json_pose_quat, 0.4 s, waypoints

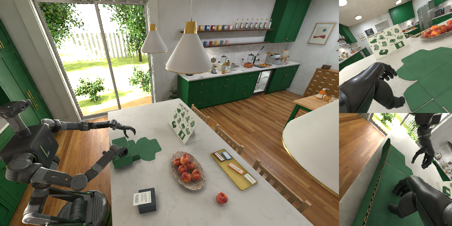R 552 -21 18, 12 -3 -99, 21 98 -1, 30, tips 15 23 125, 21 68 125, 4 70 125, -12 70 122, -28 72 109. L 664 200 61, 29 -32 -90, -95 4 -32, 62, tips 15 -8 124, 21 -85 126, 4 -85 125, -12 -86 122, -27 -88 109. Base. Camera 658 -1024 1042, 29 80 -53, 94 -35 -1
{"right": {"position": [0.552, -0.021, 0.018], "rotation": [0.061, 0.105, 0.993, -0.009], "gripper": 0.030, "thumb": [0.015, 0.023, 0.125], "index": [0.021, 0.068, 0.125], "middle": [0.004, 0.070, 0.125], "ring": [-0.012, 0.070, 0.122], "little": [-0.028, 0.072, 0.109]}, "left": {"position": [0.664, 0.200, 0.061], "rotation": [0.000, 0.656, -0.721, 0.222], "gripper": 0.062, "thumb": [0.015, -0.008, 0.124], "index": [0.021, -0.085, 0.126], "middle": [0.004, -0.085, 0.125], "ring": [-0.012, -0.086, 0.122], "little": [-0.027, -0.088, 0.109]}, "base": [0.000, 0.000, 0.000]}

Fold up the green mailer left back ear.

{"right": {"position": [0.549, -0.024, -0.003], "rotation": [0.060, 0.105, 0.993, -0.015], "gripper": 0.031, "thumb": [0.015, 0.024, 0.124], "index": [0.021, 0.070, 0.125], "middle": [0.004, 0.070, 0.126]}, "left": {"position": [0.671, 0.215, 0.052], "rotation": [-0.006, 0.684, -0.687, 0.243], "index": [0.021, -0.085, 0.125], "middle": [0.004, -0.086, 0.125], "ring": [-0.012, -0.085, 0.122]}, "base": [0.000, 0.000, -0.001]}
